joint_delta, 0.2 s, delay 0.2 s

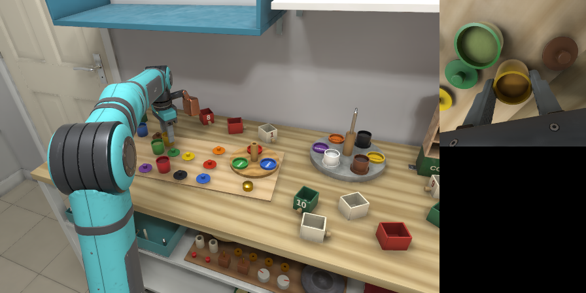R joints -4 13 90 0 77 56, 784 56 43, 0 0 -100, 79 62 0, 44. Camera -154 -244 641, 82 10 -57, 8 -100 -6

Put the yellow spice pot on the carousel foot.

R538485467500549444490
